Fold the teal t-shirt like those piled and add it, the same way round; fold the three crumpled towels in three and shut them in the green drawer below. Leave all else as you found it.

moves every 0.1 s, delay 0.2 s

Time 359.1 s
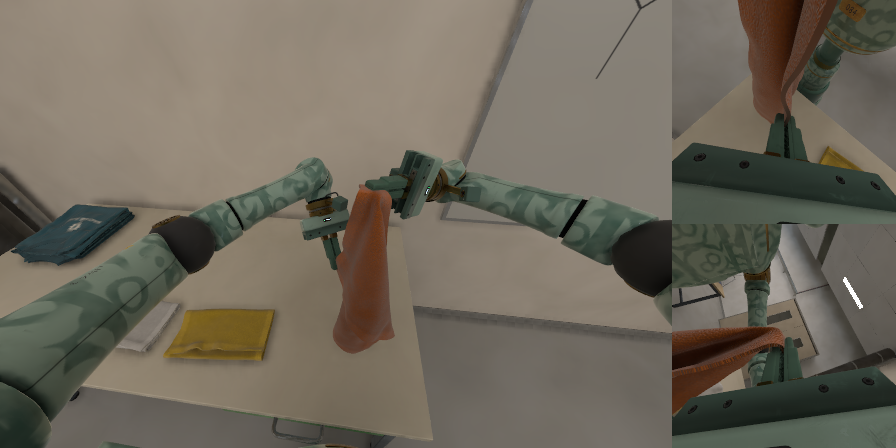C539 R512544326417478449519402512003e596548293 L500606336524577441408500462003e438563315 E507540

R505501505501511498500 L491491507505494502500
R506501505501512498500 L490490508506493503500
R507501506501513497500 L489489509507491503500
R508502507502515497500 L488488509507491503500
R507502507502516497500 L488488509507491503500
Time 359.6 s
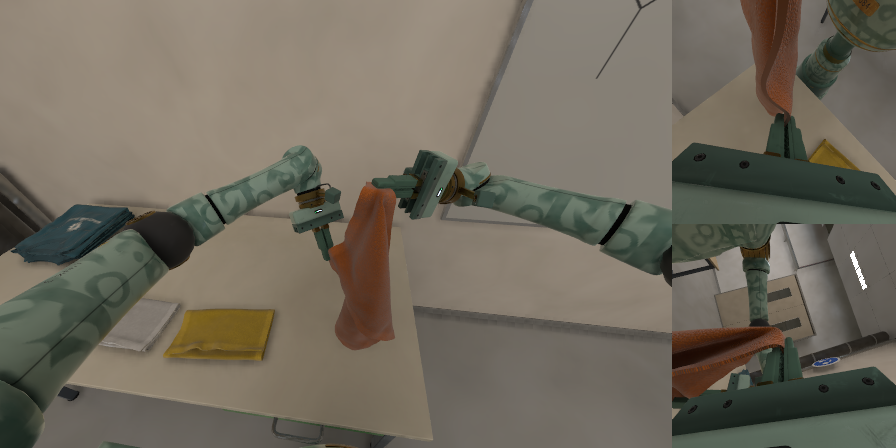C539 R514544329408482465516402507003e605546288 L496601340527583451412501452003e430561315 E507540

R507502507501515497500 L488488510508490503500
R507501507500515496500 L488487510508490503500
R507502508500515496500 L489487510508491503500
R507502508500515496500 L490488509507491503500
R507502508500516496500 L490488509507490503500
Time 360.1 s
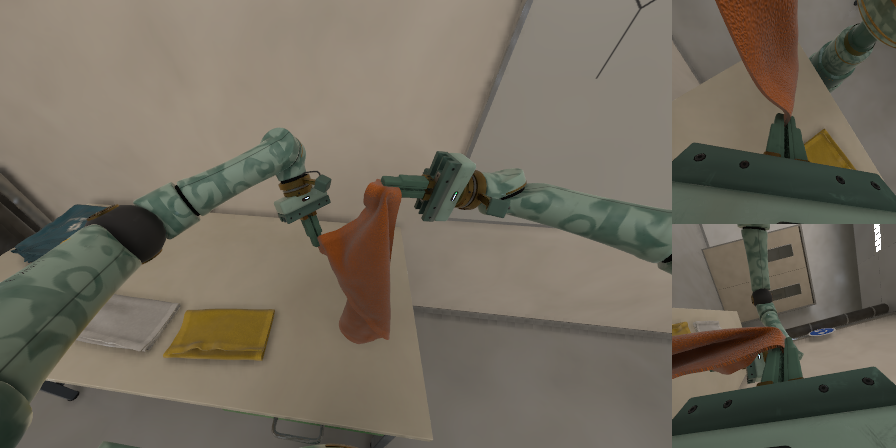C539 R519546333401490495510401501003e615545279 L489594346529591471423505436003e420557314 E507540

R507502508500516496500 L490487509508490503500
R507503507500515497500 L490487508508491504500
R506503508500515497500 L491487508508491504500
R506503509499515496500 L492488508508490503500
R506503509498515496500 L492488508508490503500
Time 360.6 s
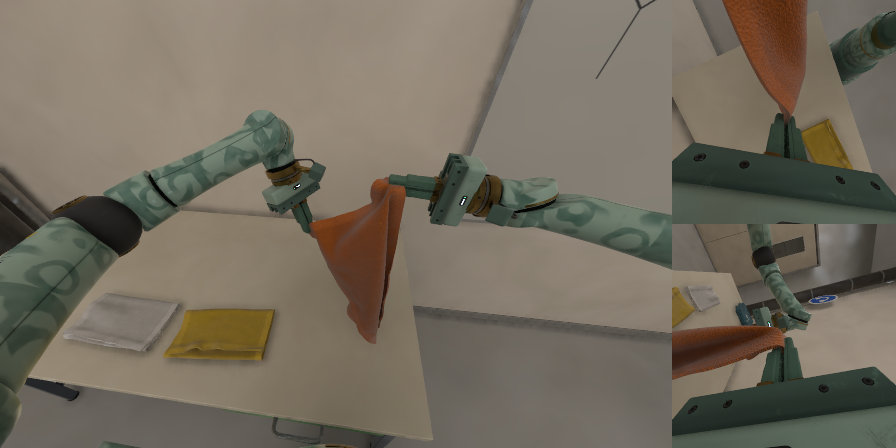C539 R523547338403496524504400499003e622544271 L484587351527596490435510425003e414552313 E507540

R506503508498515497500 L492487508508491503500
R506504508499516497500 L493487508508491503500
R506504509498516497500 L494486508508490503500
R505503510498515497500 L494487507507490503500
R505504510498515497500 L494487507507491503500
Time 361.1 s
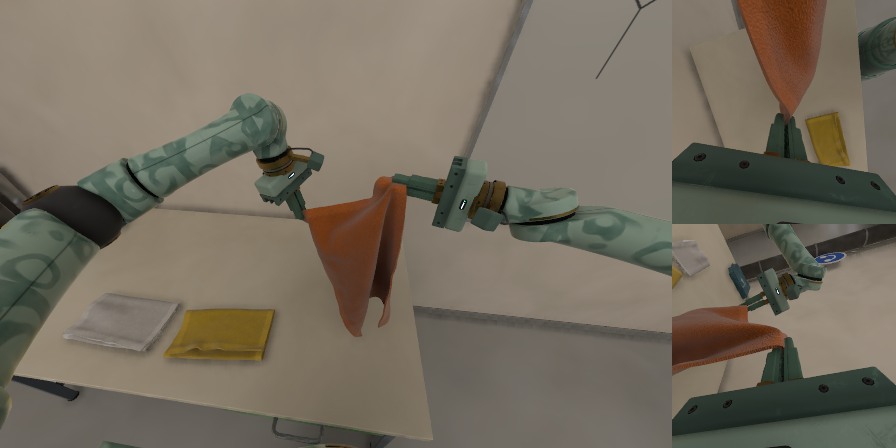C539 R526549343414502551499400502003e626544265 L480581356522597509448519417003e410548312 E507540

R505504509497516497500 L495487507508491504500
R506504509497516497500 L495486507508491504500
R506504509497515498500 L496486506508491503500
R505505510497515498500 L497486506508490503500
R504505510497516498500 L497487506508490503500
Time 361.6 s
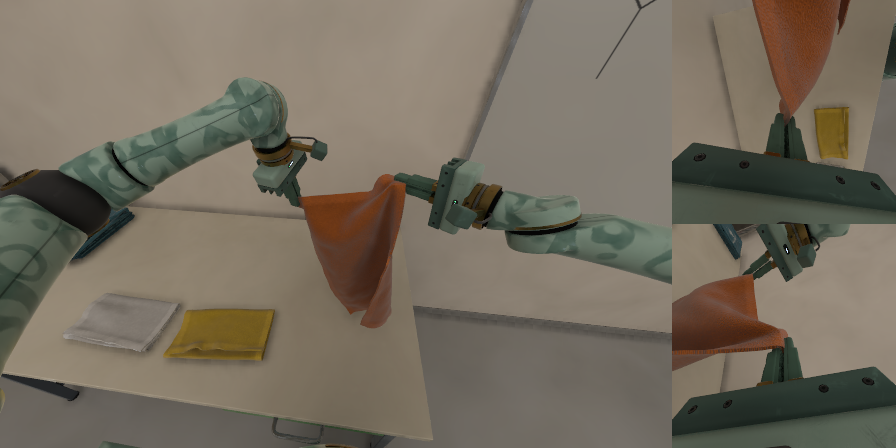C539 R529551348430508571495400507003e626545266 L477574359513596524460528413003e409542312 E507540

R505505510497516499500e492507511 L497486506508491503500
R505505510496516499500e490508513 L497486506508491503500
R505505510496515499500e489505514 L498486506508491503500
R505504509497514499500 L498487505507491503500
R504504508497513500500 L498488505507492503500
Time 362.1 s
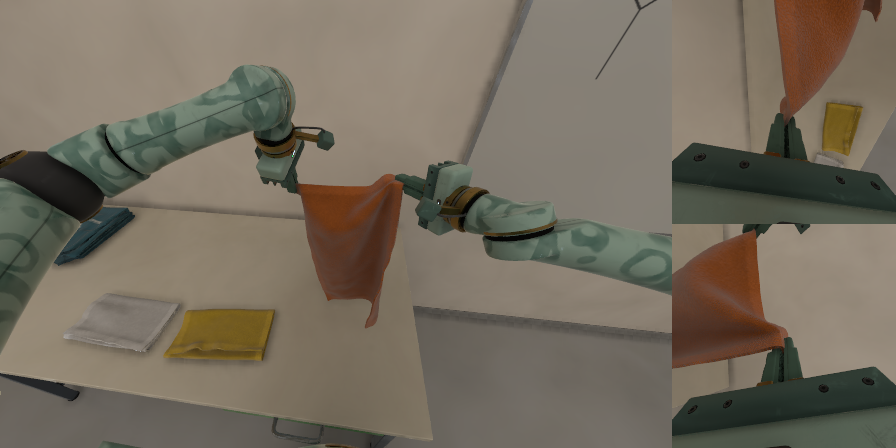C539 R532555354456515588497401516003e621548271 L475567364501591541475540412003e410536312 E507540

R503504507497512500500 L498490504506493502500
R503503506498511500500 L499491503505494502500
R503502505498509500500 L499492503504495502500
R503502505498507500500 L499493502504495501500
R502502504499505500500 L499494501503496501500
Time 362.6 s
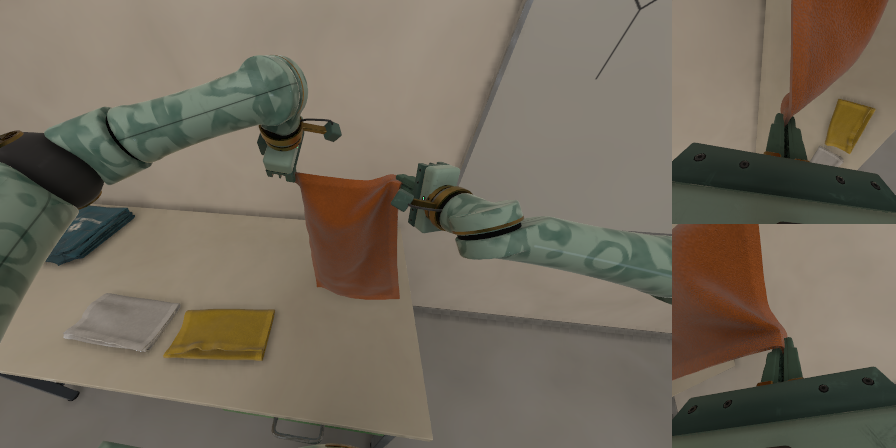C539 R534557358476519595501402520003e615550278 L475561366491586551485549414003e413531313 E507540

R501501502499504500500 L499496501502497501500
R500500500499503500500
hold
hold
hold
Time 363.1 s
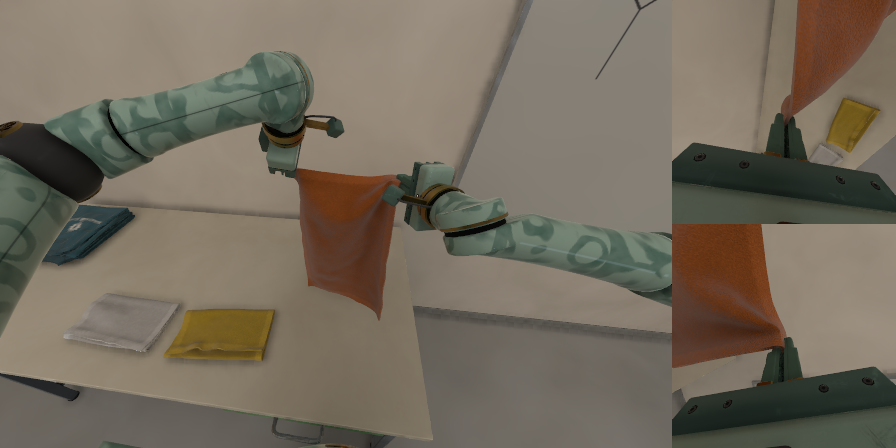C539 R535558360484521596503402522003e612551281 L474559367487584553488552415003e415528313 E507540

hold
hold
hold
hold
hold
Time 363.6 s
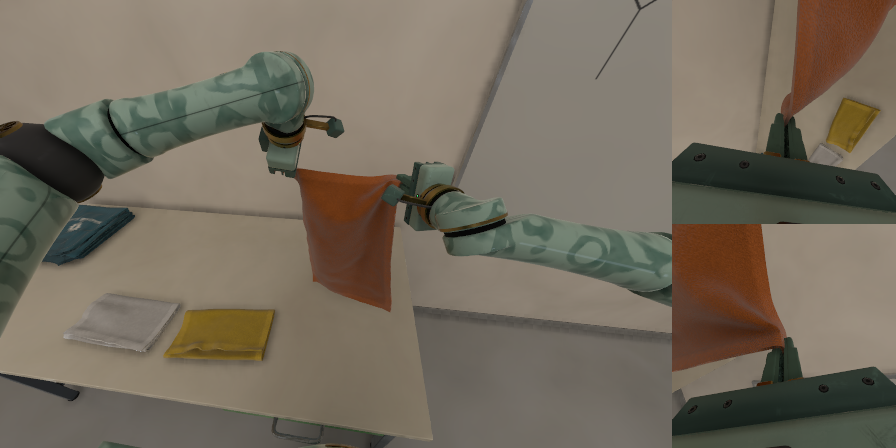C539 R535558360484521596503402522003e612552281 L474559367487584553488552415003e415528313 E507540

hold
hold
hold
hold
hold
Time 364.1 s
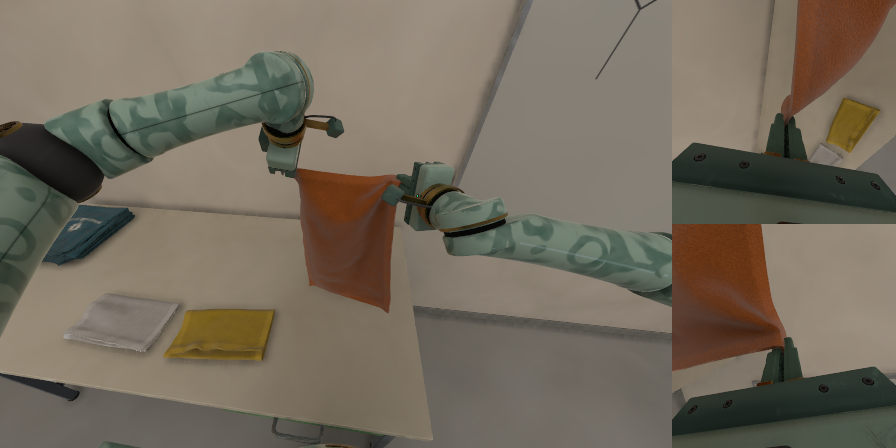C539 R535558360484521596503402522003e612552281 L474559367487584553488552415003e415528313 E507540

hold
hold
hold
hold
hold
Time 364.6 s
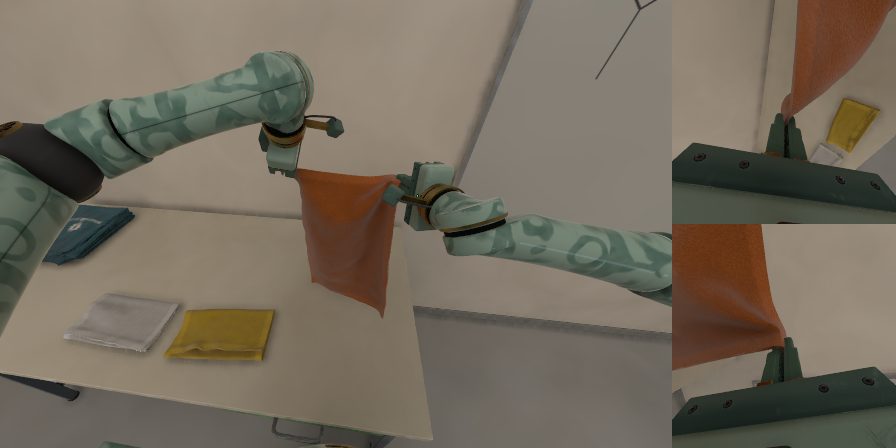C539 R535558360484521596503402522003e612552281 L474559367487584553488552415003e415528313 E507540

hold
hold
hold
hold
hold
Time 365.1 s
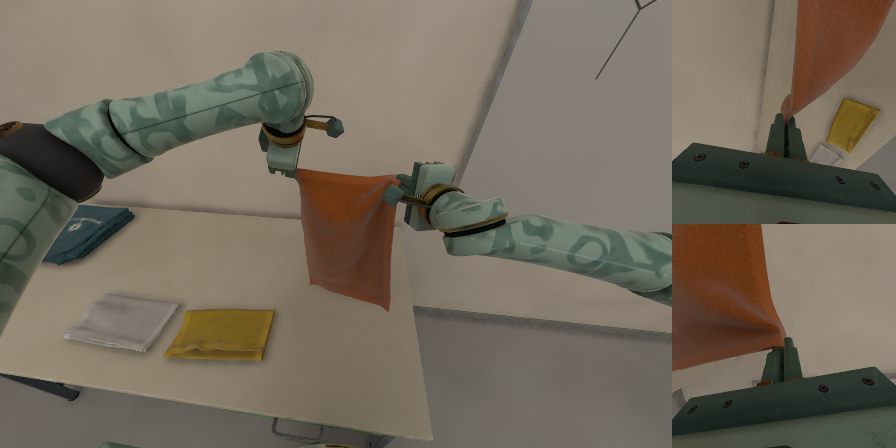C539 R535558360484521596503402522003e612552281 L474559367487584553488552415003e415528313 E507540

hold
hold
hold
hold
hold
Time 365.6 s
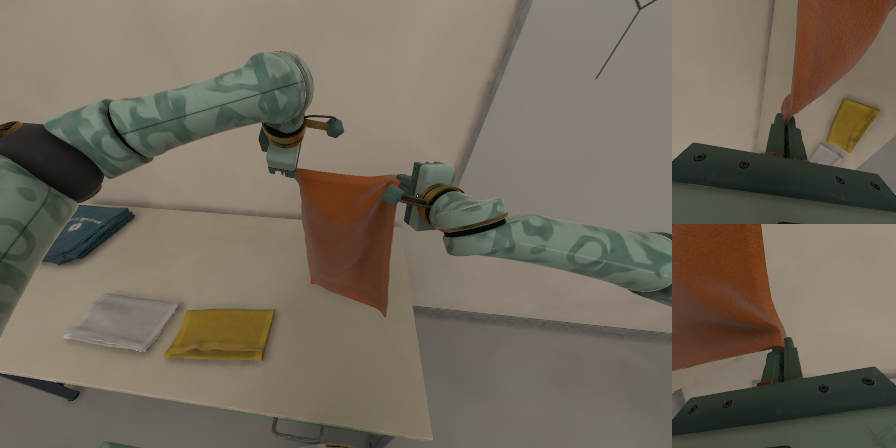C539 R535558360484521596503402522003e612552281 L474559367487584553488552415003e415528313 E507540

hold
hold
hold
hold
hold
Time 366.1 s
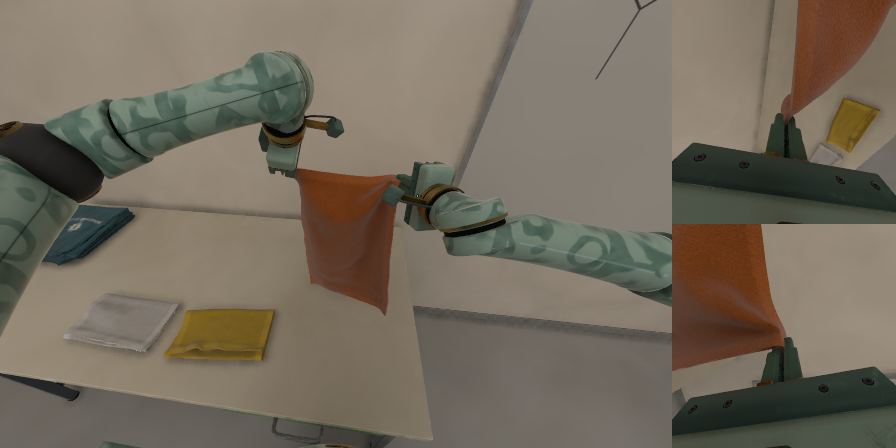C539 R535558360484521596503402522003e612552281 L474559367487584553488552415003e415528313 E507540

hold
hold
hold
hold
hold
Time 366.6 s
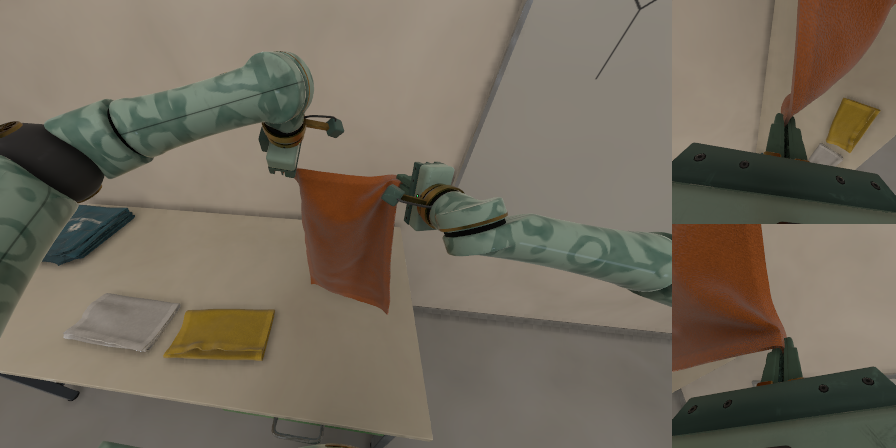C539 R535558360484521596503402522003e612552281 L474559367487584553488552415003e415528313 E507540

hold
hold
hold
hold
hold
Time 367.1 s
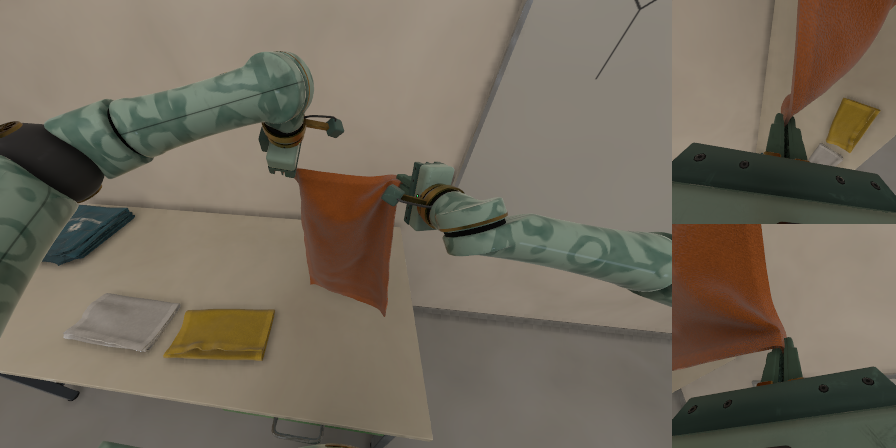C539 R535558360484521596503402522003e612552281 L474559367487584553488552415003e415528313 E507540

hold
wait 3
R501501503500499500500 L500500503502499501500
R501502508501498500500 L500501507503499501500
R503504513502497500500 L501503512504498502500
R503506517503497500500 L501504516505497503500
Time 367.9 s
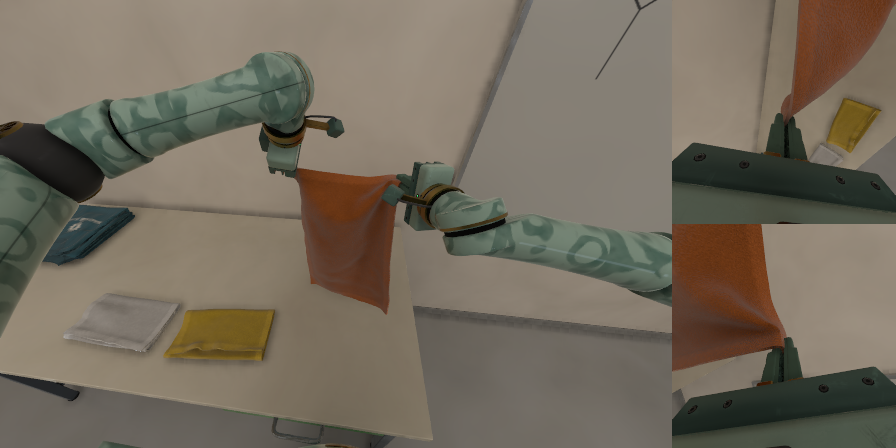C539 R535558360483521596503402522003e612552281 L474559368486583554488553416003e415528313 E507540

R504506519504496501500 L501506518505496504500
R503506520504496500500 L501506519506496504500
R504507521504496500500e500502500 L500505520506496504500
R503507521504496500500e499502501 L500505520506496504500
R503506520504496500500e496506502 L500505519507497504500
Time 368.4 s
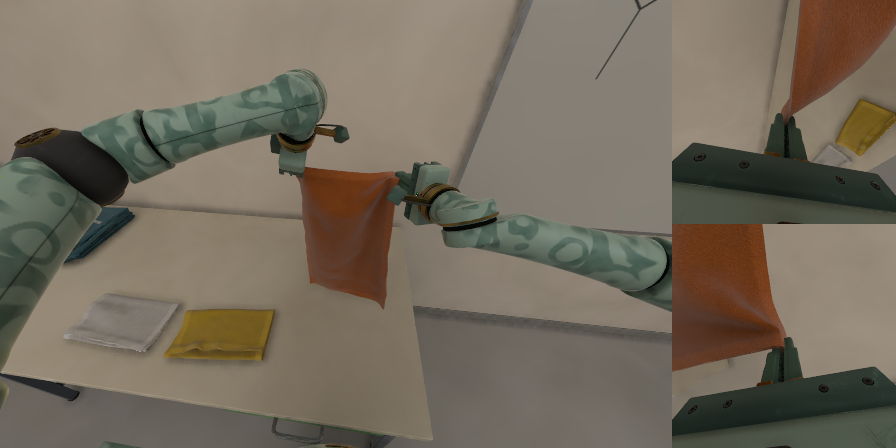C539 R537561369478516596502401517003e612554281 L474562375479578559490558419003e421531315 E507540

R503506520504496501500e496507502 L501505519507497504500
R504506520504496501500 L501505519506496503500
R504507520504496500500 L501505519506496503500
R504506520504496500500 L500504518506497504500
R503505518504496500500 L500504517506497504500
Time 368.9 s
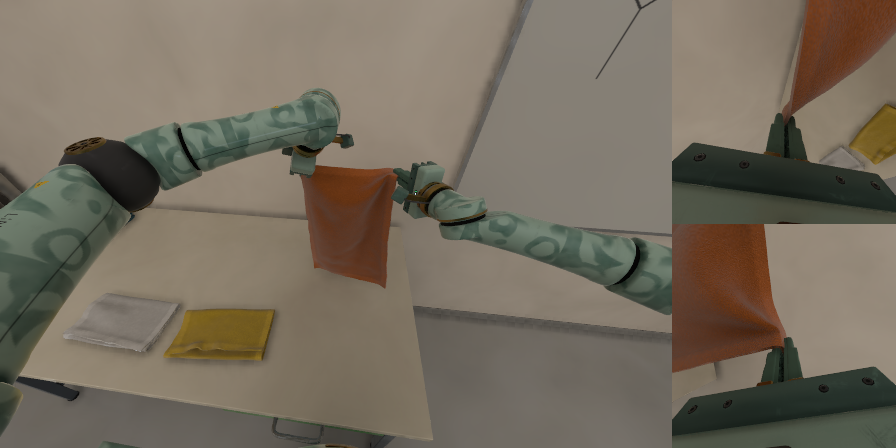C539 R539565382470508595501400509003e610556282 L475565387469569565491566426003e429534317 E507540

R502504513503497500500 L501503513505497502500
R502502509503499500500 L500502508503498501500
L500500503502500501500
R500499500501500500500
hold
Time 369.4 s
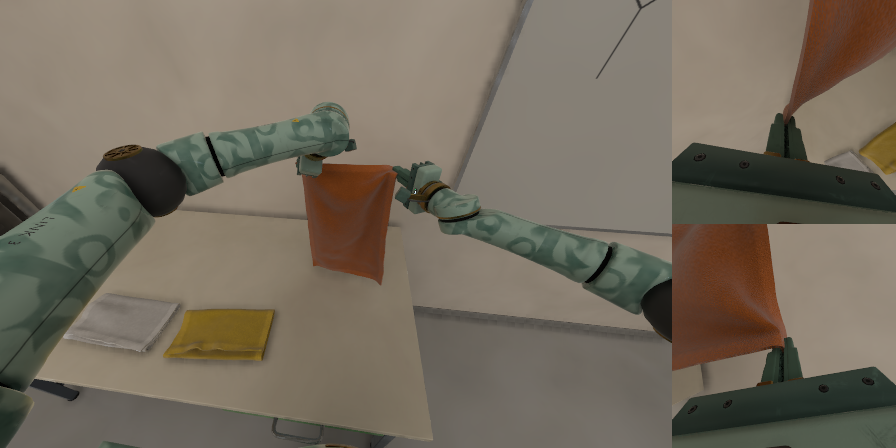C539 R540568390464503593500400503003e606561283 L475567395461562569491572431003e436537318 E507540

hold
hold
hold
hold
hold
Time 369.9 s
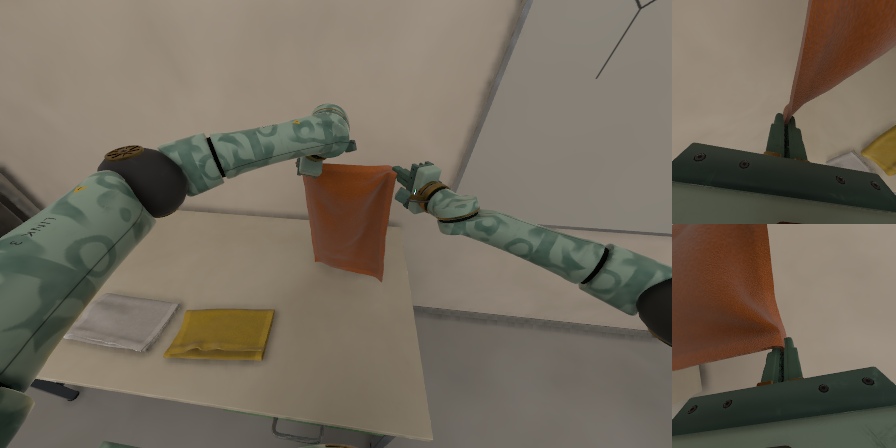C539 R540568391464502593500400503003e606561284 L475567396462561569490572431003e436537318 E507540

hold
hold
Re502500502 Le501504501
R500498499e503501502 Le501507501
Re503502502 L500498500e501508501
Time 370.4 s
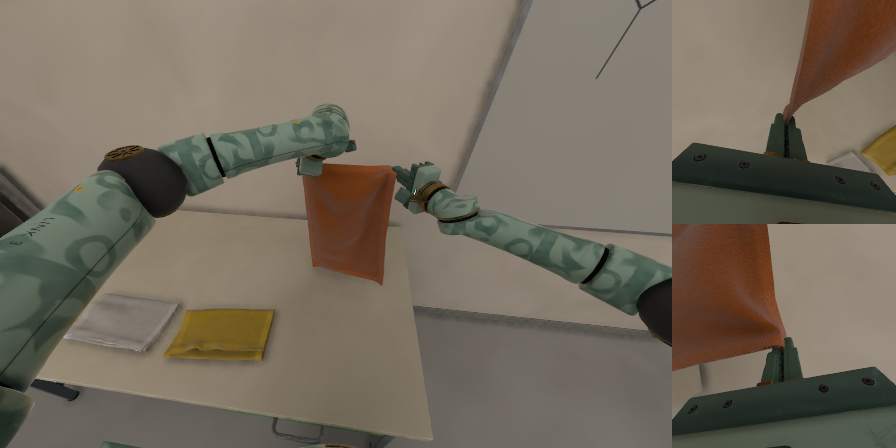C539 R540568391464502593500400503003e606561283 L475567396462561569490572431003e436537318 E507540

R500497500e503502503 Le501506501
Re504505503 Le501509501
Re504505503 Le500510502
Re504504503 L500498499e501509501
Re504505503 Le501510502
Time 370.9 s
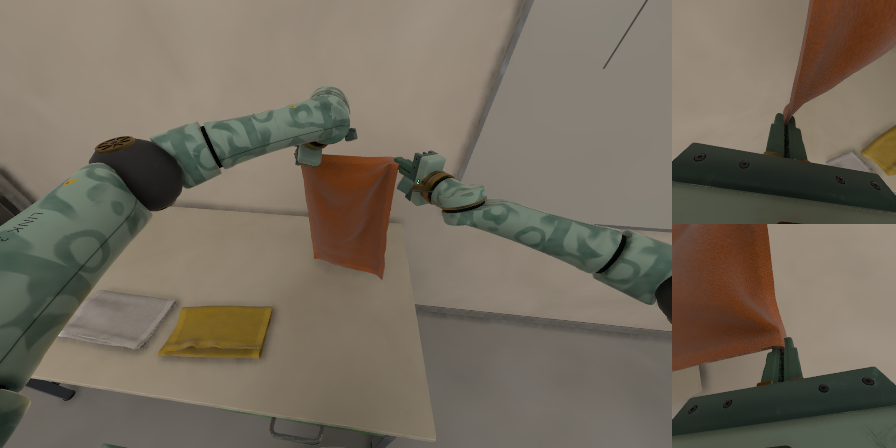C539 R540560390464502593501400503003e608555284 L475559395462561569490572431003e436534317 E507540

Re503506503 Le501511502
Re503505503 Le501510502
Re503505503 L500499499e502510502
R500500500e502505502 Le502510502
Re502504502 Le502508501
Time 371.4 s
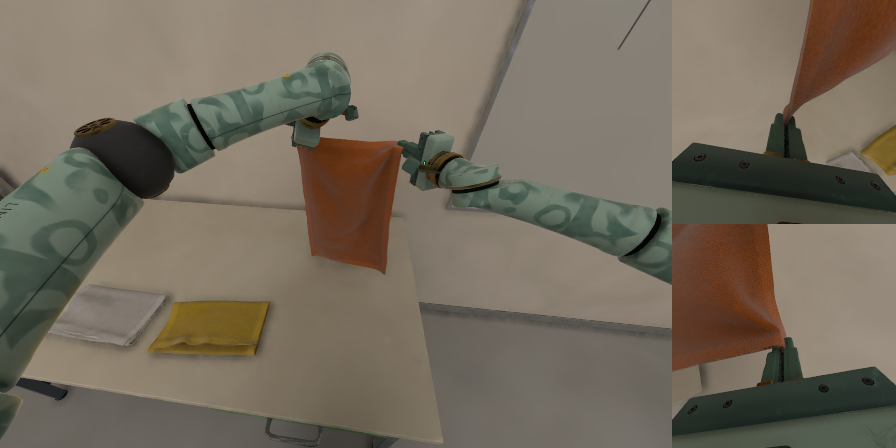C539 R540548388464502593501400503003e609546283 L475548393462561569490572431003e436528316 E507540

R499499499e502504501 L499500499e501506501
Le501507502
L500499500
hold
hold
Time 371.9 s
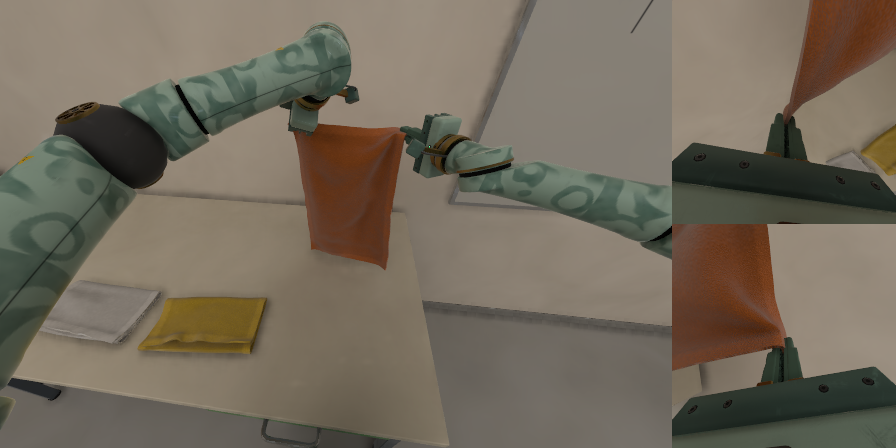C539 R539541386464502593501400503003e610540283 L475541391461561569490572431003e436524315 E507540

hold
hold
hold
R500500499
hold
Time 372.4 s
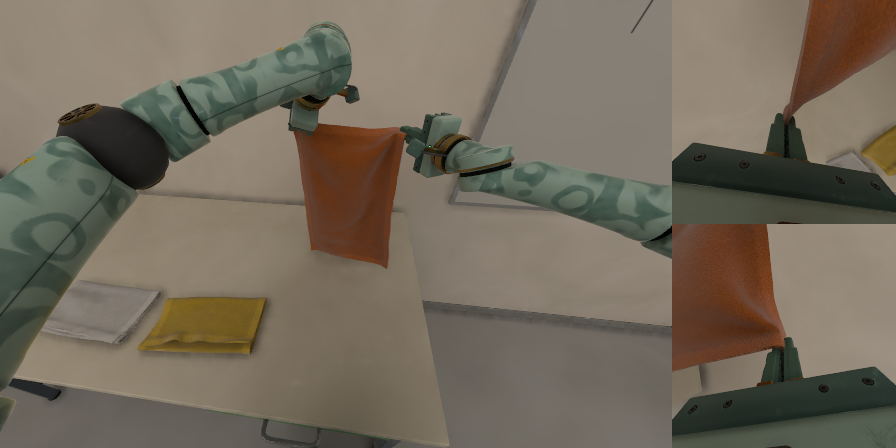C539 R540541386464502593501400503003e610540283 L475540391461561569490572431003e436525315 E507540

hold
hold
hold
hold
hold
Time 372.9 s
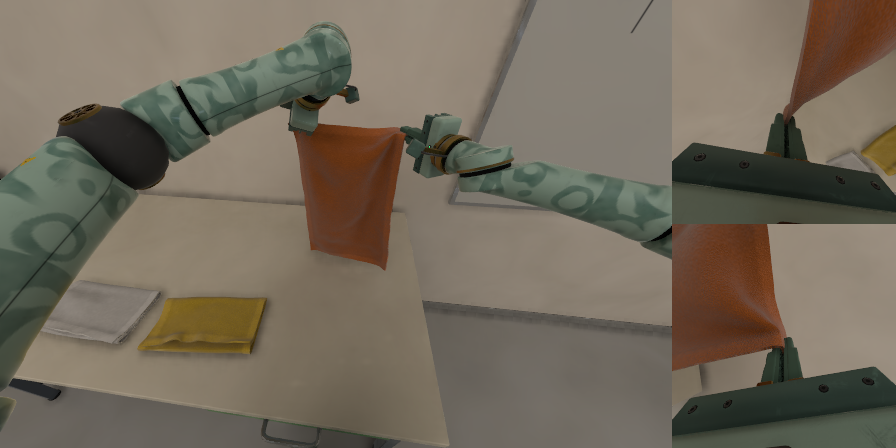C539 R540541386464502593501400503003e610540283 L475540391461561569490572431003e436525315 E507540

hold
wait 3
L500500499
R500502498 L500502498500500500500
R500505497499500500500 L499505497499500500500
R500507496498500500500 L499508496498500500500
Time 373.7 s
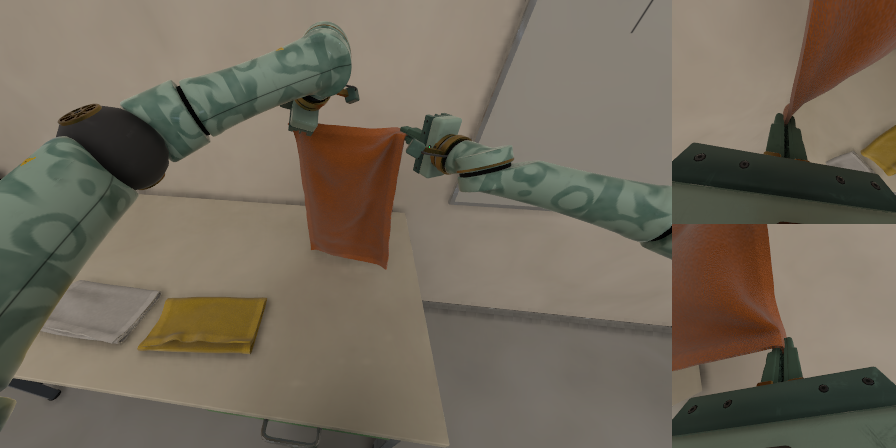C539 R540541386464502593501400503003e610540283 L475540391461561569490572431003e436525315 E507540

R499509495498500500500 L499510495497499500500
R499511493497500501500 L498511494496499501500
R499512492497500501500 L498513493496500501500
R499513491496500500500 L499514491496500500500
R498514488495500500500 L498515488495500500500
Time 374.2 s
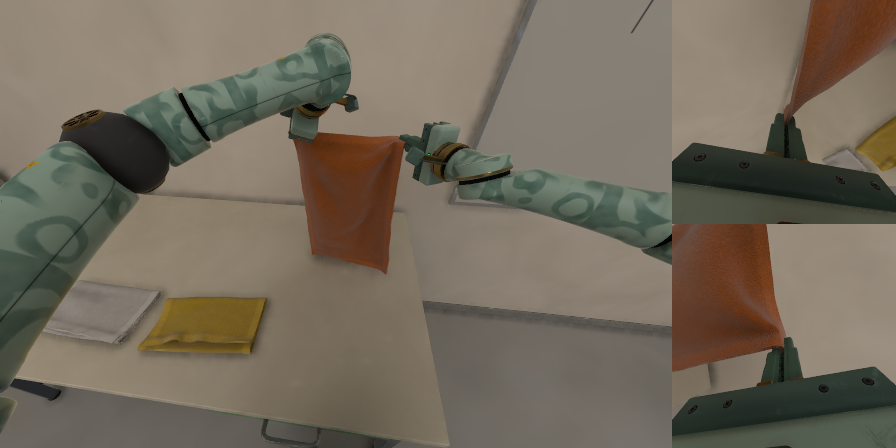C539 R539546384464506593501400507003e611542282 L474545389460564566490569428003e436526315 E507540

R498514485494500501500 L497515485494500501500
R498515482493500501500 L498514483494500501500
R497514478492500501500 L498514479494500501500
R497514475492501501500 L497514476494499501500
R496514474492501501500 L496514475494499501500
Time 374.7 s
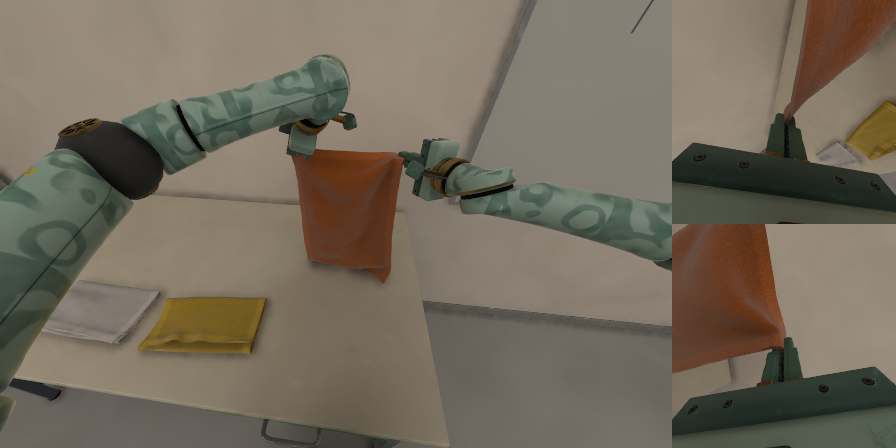C539 R539553378464513592502401515003e613542279 L473553383460569561489562423003e432528315 E507540

R496514474491501500500 L496514475493500500500
R497515475491501500500 L497515476493500500500
R497516477490501500500e503493497 L497516477494499501500
R497518477489501501500e502493498 L497517478494500501500
R497518478489502500500 L497517479494500501500
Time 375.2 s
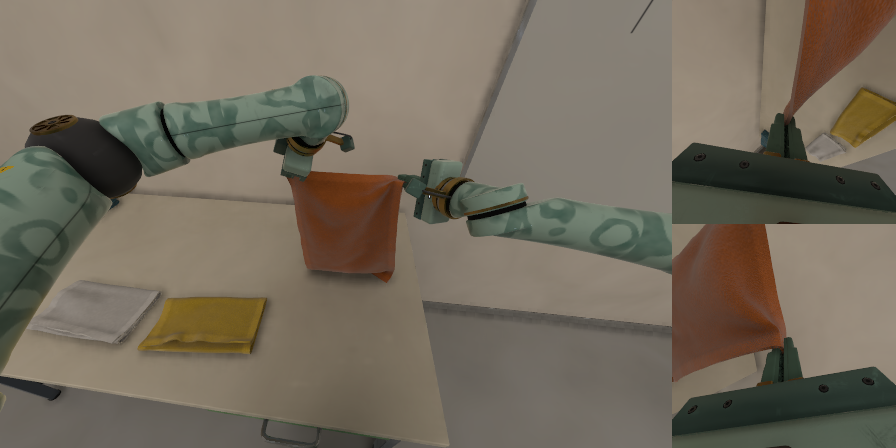C539 R537562363466528590504405531003e617542276 L471562370459575553489553416003e426527315 E507540

R497517478489502500500 L497517479494499501500
R497517478489502500500 L498518478494500501500
R497518478489502500500 L498519478494500500500
R497519478489502500500 L497519479494500500500
R496519478489501500500 L497519480494500501500
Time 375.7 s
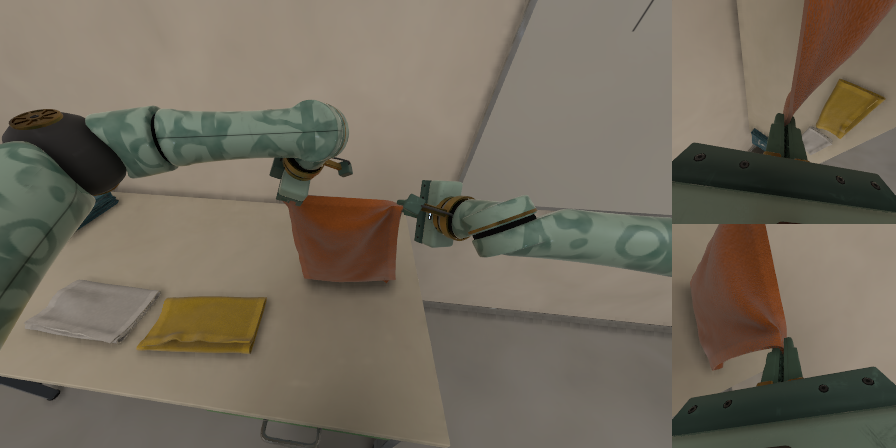C539 R535571351469545584506413549003e618539275 L470571358458579545488544411003e423526314 E507540

R497519478489501501500 L497519479494500501500
R497519478489502500500 L498519479494500501500
R497519478489502500500 L498519479495499500500
R497518478489501499500 L497519479495499500500
R497518478489501499500 L497519479495500501500
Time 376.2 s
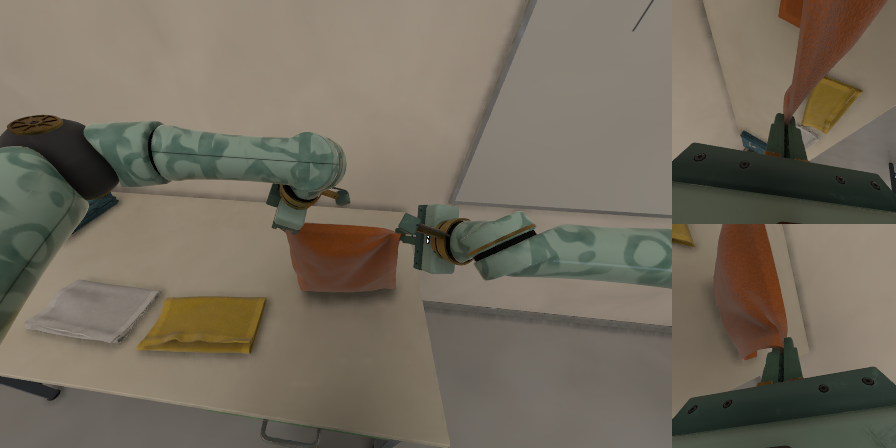C539 R534581340471560574509424565003e617539275 L468581347457582537487535407003e421527313 E507540

R497518479489502499500 L497519479495500501500e498510501
R497519479489502499500 L498519479495500501500
R496519478489501500500 L497519479494500500500
R497518478489501500500e495499504 L497519479494500500500
R498518479489501499500 L498519479495500501500
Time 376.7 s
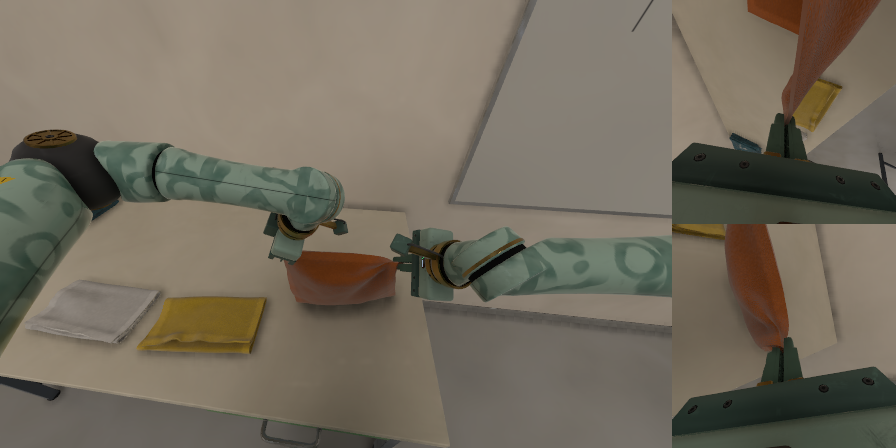C539 R532592328474574562510438578003e616539277 L467592335455585530487527404003e420531314 E507540

R497519479489501499500 L498519479495500501500
R497519479489501499500 L498519480495500501500
R497519479490501499500 L497519480495500500500
R497519479491501500500 L497519480495500500500
R497519479491501500500 L498519479495500501500e500515501
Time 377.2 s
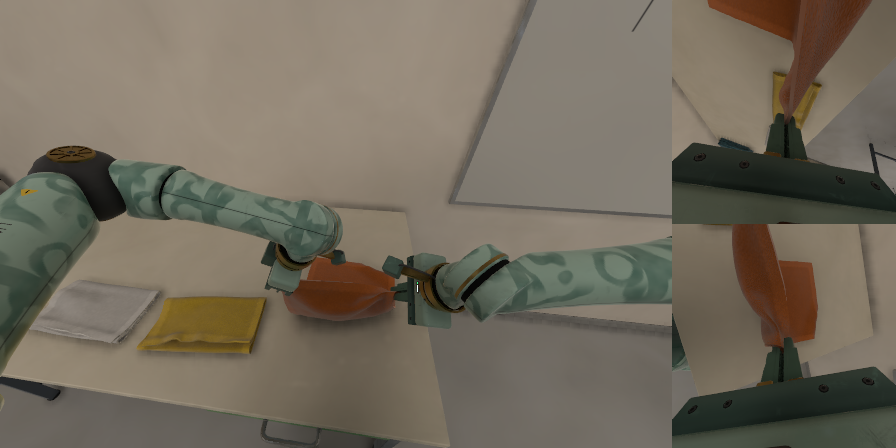C539 R530601318475584548511453588003e613540279 L466602325455586522487518403003e420536314 E507540

R497519479492501500500 L498519480496500501500e501517500
R497519480492500500500 L498520480496500500500
R497518481492500499500 L498519481496500500500
R498517482493500499500 L498517482496500501500
R498515484494500500500 L498515484496500501500
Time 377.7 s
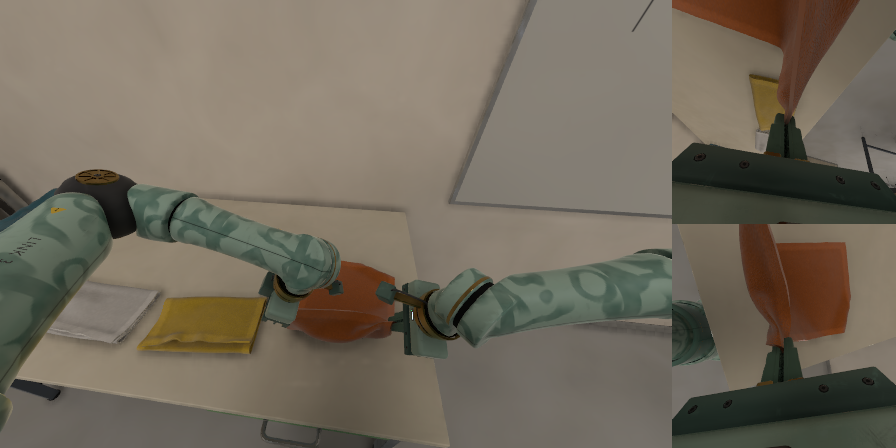C539 R529613306476591533513469594003e611545281 L464614313454587515486510401003e421545314 E507540

R498514485494500500500 L499514486496500500500
R498512487495500500500 L499512487497500500500
R498511489496501500500 L498511488498500500500
R499509490496501500500 L498509490498500500500
R499508491496500500500 L499508492498500500500
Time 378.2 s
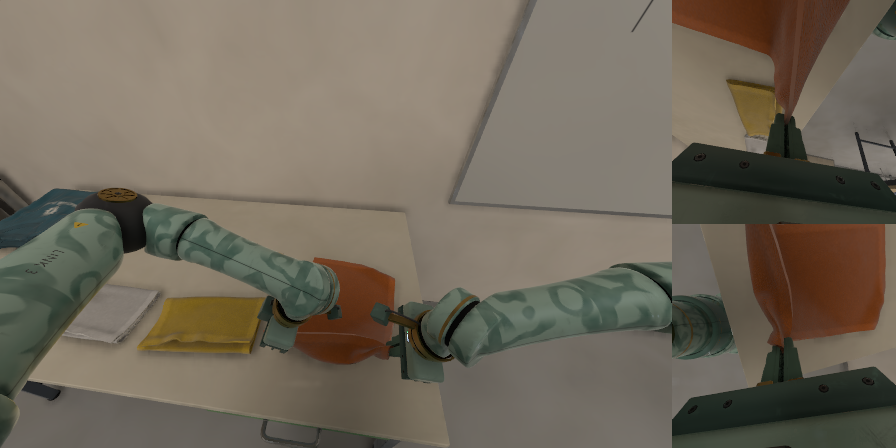C539 R528621298477594524512479597003e610550282 L463621306453588510486503401003e422551314 E507540

R499506493 L499506494498500500500
R499504495498500500500 L500504496
R500502497 L500502497
hold
hold
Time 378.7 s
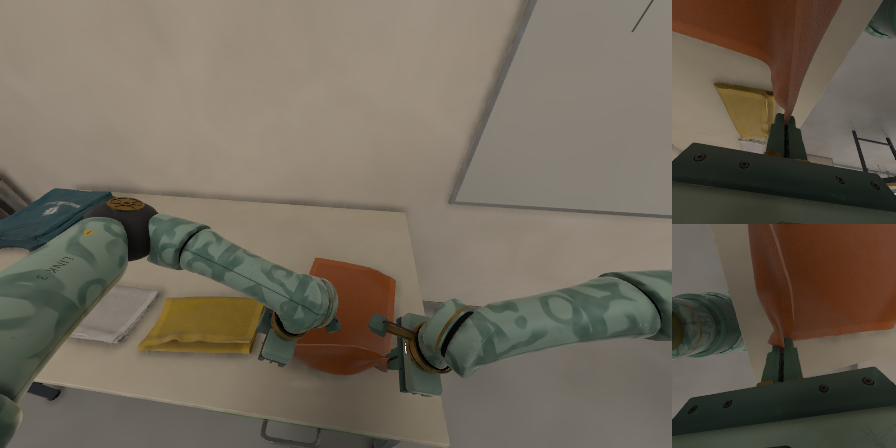C539 R527626294477596518513484598003e609553282 L463626301453588507486500401003e422554314 E507540

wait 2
R500496500 L499497500
R499493499499500499500 L499493500
R499489499 L499489500e499494501
R499486499498500499500 L499486500e499491501
R499484499498500499500 L499485499499499501500e499487502
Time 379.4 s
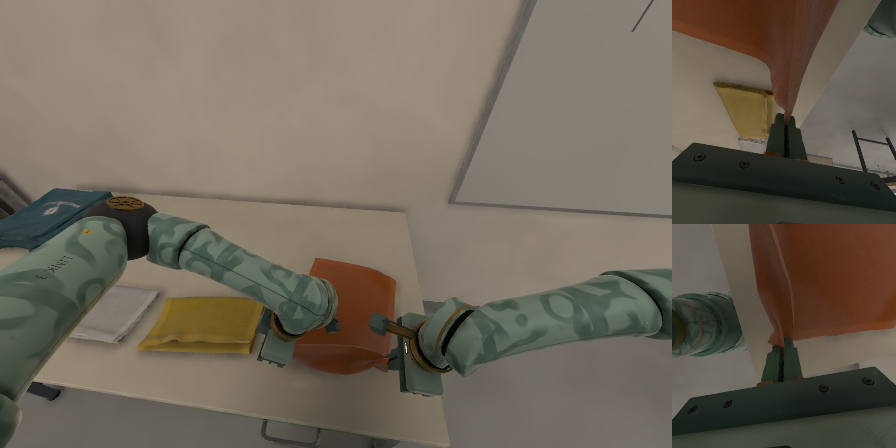C539 R527625294478596518513485598003e608552283 L463625301453588507486500401003e422553314 E507540

R499484499498500498500 L499484499e501488501
R499485498 L499485499e499488501
R499484499498500499500 L499485500
R499484499497500499500 L499485500
R499485499 L499485500
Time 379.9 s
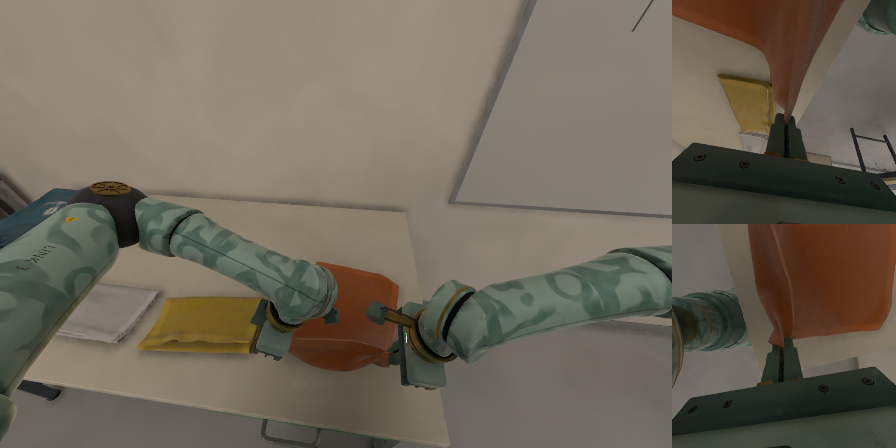C539 R526616293480597515513487598003e607545285 L462617301452588506487500401003e421547314 E507540

R499488499499500499500 L499488500
R500492499499500499500 L499492499
R500496499
L500498500
L500499500
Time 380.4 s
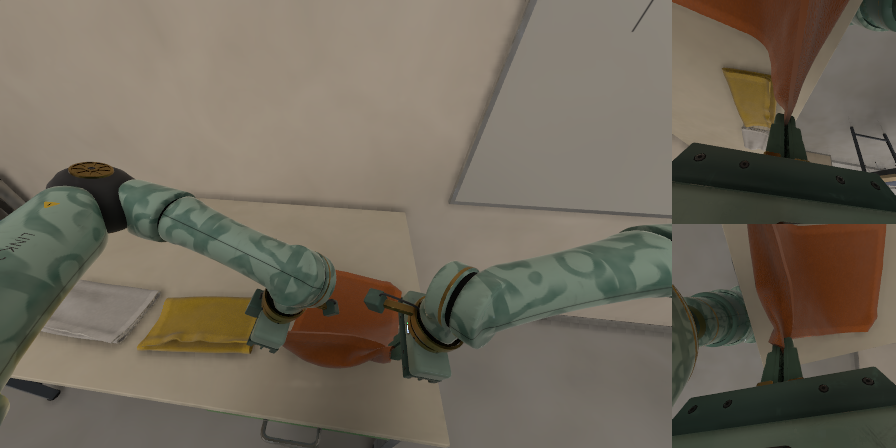C539 R526610293482597513513489599003e606538286 L462611301452588506487500401003e421541315 E507540

R500499500
hold
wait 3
R500501498499501500500 L500501499
R501503497 L500503498500501500500
R501504495500501500500 L501504498500502500500
